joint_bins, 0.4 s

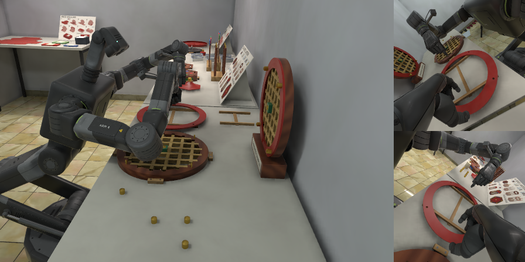R joints 108 26 -55 109 102 -85 -5, 448 8 98, 0 0 -100, 0 100 0, 33, tips 15 13 125, 15 79 126, 7 44 74, -10 40 66, -21 39 59. L joints 119 75 -70 104 130 -94 -50, 447 308 96, 0 0 -100, -1 100 0, 33, tips 15 -14 125, 15 -80 125, 6 -43 74, -10 -40 66, -22 -39 59. Torso joints 71. Base. Camera 591 -1152 547, -1 91 -42, 100 3 4

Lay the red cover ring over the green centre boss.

128 128 128 128 128 128 128 89 128 128 128 128 128 128 128 128 128 128 128 128 128 128 128 128 128 128 128 128 128 128 86 128 128 128 128 128 128 128 128 128 128 128 128 128 128 128 128 132 140 124
